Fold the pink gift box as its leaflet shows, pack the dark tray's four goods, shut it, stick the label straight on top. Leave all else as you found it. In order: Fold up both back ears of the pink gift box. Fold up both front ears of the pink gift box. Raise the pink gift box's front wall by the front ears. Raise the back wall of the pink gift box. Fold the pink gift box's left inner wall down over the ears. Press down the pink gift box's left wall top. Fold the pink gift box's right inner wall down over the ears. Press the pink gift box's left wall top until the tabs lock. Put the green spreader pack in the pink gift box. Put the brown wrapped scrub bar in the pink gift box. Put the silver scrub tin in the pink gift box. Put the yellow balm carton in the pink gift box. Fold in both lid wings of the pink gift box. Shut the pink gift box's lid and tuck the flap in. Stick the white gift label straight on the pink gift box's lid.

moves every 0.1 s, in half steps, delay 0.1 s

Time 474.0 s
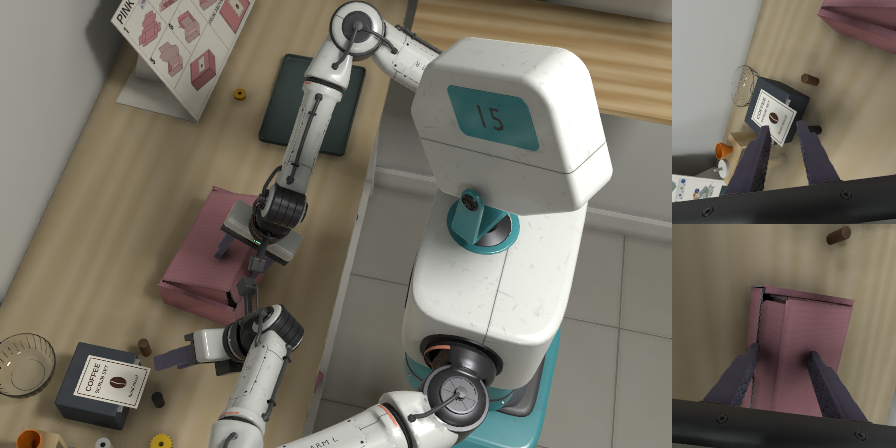C558 R465869461469594512412467535064e516767511 L439858406428569510568566531035e476783331

R512518494482500460500 L494506481474528518500
R509522494484500464500e490540503 L494506481474528518500e512518477
R507526497490500476500 L493508483474528518500e515534462
R504524498495500489500 L493506483476526517500e519540460
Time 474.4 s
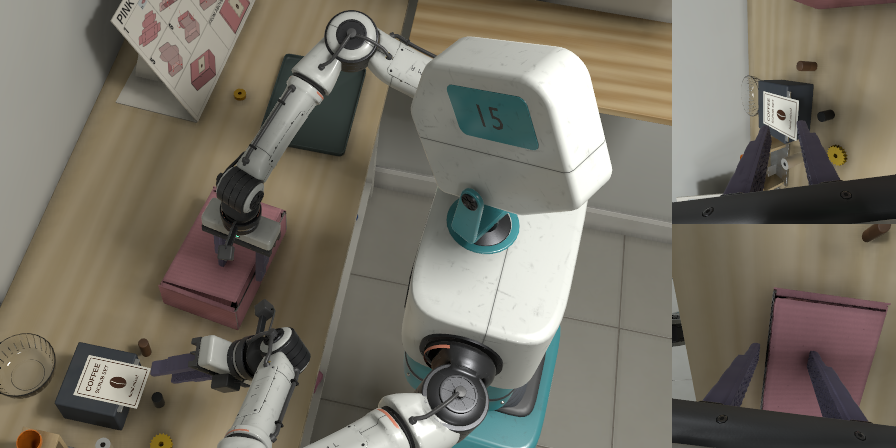C558 R467873460498600501407498537063e514776512 L438859402421560515560580498035e479787325

R503516500 L497502488486516509500e516524475
Le506502492
hold
L499502502500500500500
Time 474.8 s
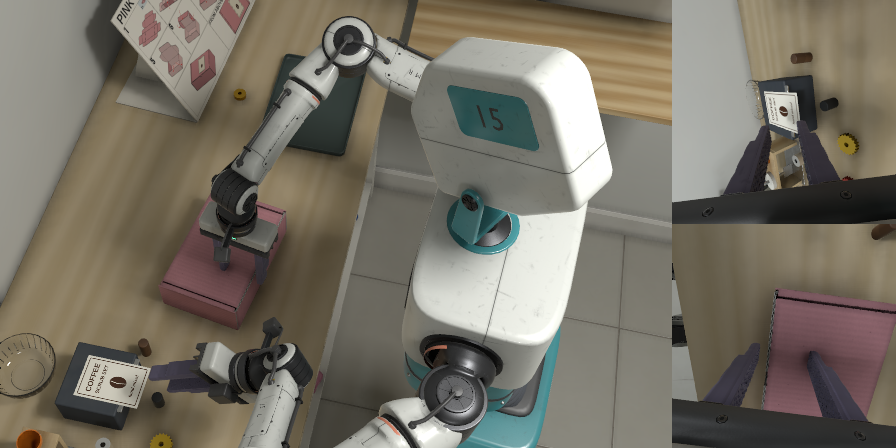C558 R468875460499600500407499537063e514778512 L437859400420558517556582488035e481789321

hold
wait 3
L500498500
hold
hold
